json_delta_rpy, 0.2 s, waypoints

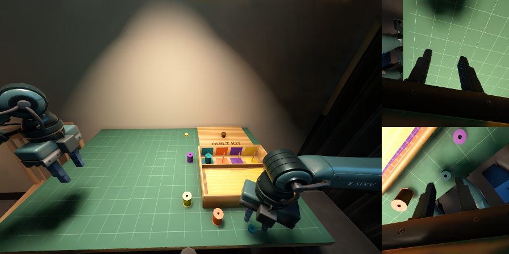R 284 -183 858, 0 0 -100, -50 -87 0, 33. L 373 335 966, -1 0 -100, 100 1 -1, 44. Base. Head -1 31. Camera 119 -1 1261, 86 -1 -52, -2 -100 0

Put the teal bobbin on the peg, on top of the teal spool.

{"right": {"position": {"x": 0.0, "y": 0.0, "z": -13.0}}, "base": {"forward": 0.1, "left": 0.2, "turn_left": 0.0}}
